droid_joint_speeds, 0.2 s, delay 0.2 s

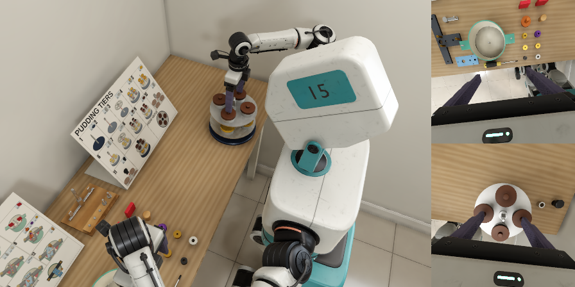R joints 123 71 -109 113 -76 96 -137, 391 -343 171, 2 -1 -100, -1 -100 1, 105. L joints 130 75 -98 111 112 -115 40, 343 381 261, 0 0 -100, 0 -100 0, 128. Torso joints 300. Base. Camera 110 541 1123, 22 -55 -80, -92 -38 1

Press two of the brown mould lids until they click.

[0.12, -0.03, 0.13, -0.03, 0.13, 0.20, 0.03, 0.18, 0.02, 0.05, 0.01, 0.03, 0.00, -0.01, -0.01, 0.00, 0.001, 0.000, 0.000, 0.00]
